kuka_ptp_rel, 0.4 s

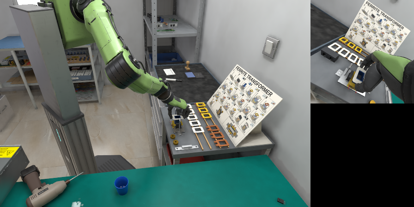R joints -44 59 111 -43 91, 294 -443 919, 6 5 -100, 78 -62 1, 52, tips 15 14 124, 24 81 126, 6 81 125, -10 38 61. Torso joints 881. Base. Camera -364 -928 1519, 60 59 -54, 70 -72 -1

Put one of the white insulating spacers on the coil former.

PTP_REL {A1 4.28, A2 -7.16, A3 -5.00, A4 2.57, A5 -7.96}
GRIP(37.5)
